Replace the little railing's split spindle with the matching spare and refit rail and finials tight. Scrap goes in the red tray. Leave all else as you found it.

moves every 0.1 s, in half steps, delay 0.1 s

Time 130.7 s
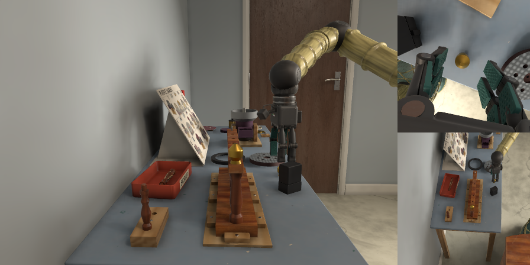C512 R556564461499600500494500600060e631473550

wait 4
R500498498
hold
hold
hold
R500516498500500500486
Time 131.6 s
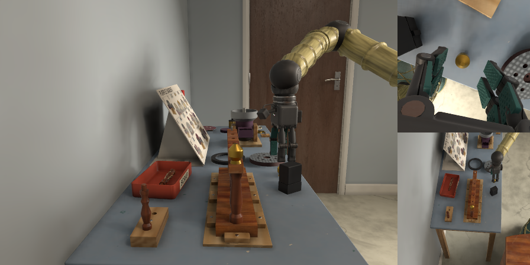C512 R556564461499600500494500600060e631472549

R500534496e486516503
R500540496
R502538498
R502532498
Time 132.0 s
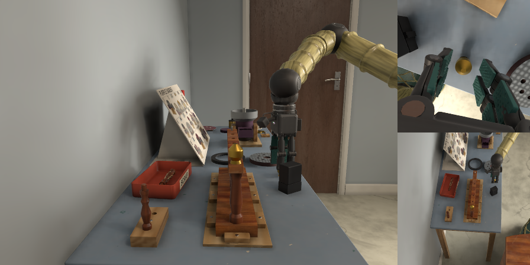C512 R556571461500600500494500600046e628475549

R500526498
R500516500
R502508500
hold
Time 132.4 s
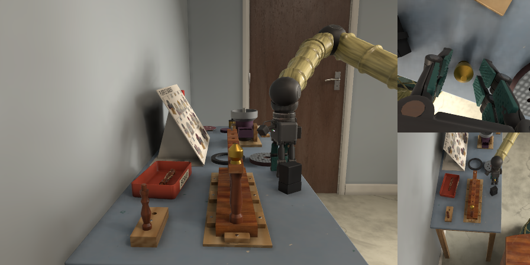C512 R556576461499600500494500600046e626476549

hold
R500500500500498500469
hold
R500500498500500500500
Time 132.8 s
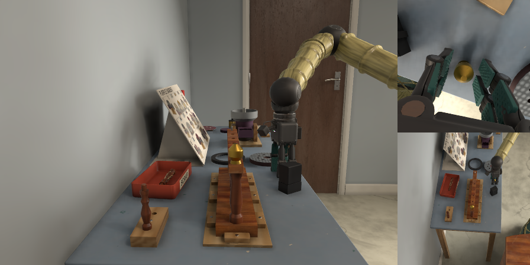C512 R557576461499600500493500600025e626476549

R500498498
hold
hold
hold
R500480500500492500500
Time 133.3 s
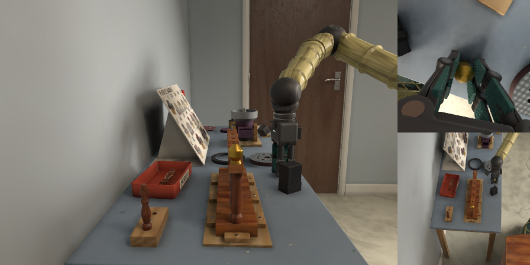C512 R556576461499600500493500600024e626476549

R496458498500482500500
R482436497500472500500
R462424496502466500500
R448416496502466498500
